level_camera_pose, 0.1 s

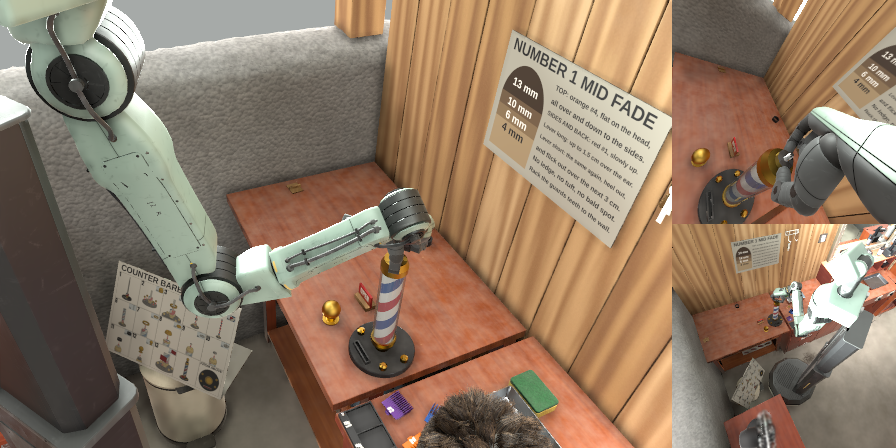R 167 775 823, 1 100 4, 36 -4 93, 11, tips 20 35 128, 24 76 130, 8 54 76, -13 51 68. Base. Camera 1836, 3 64 77, 100 -5 0
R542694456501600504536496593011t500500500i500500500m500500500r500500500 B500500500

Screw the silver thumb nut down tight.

R541694456502600504551496586000t505517492i503483492
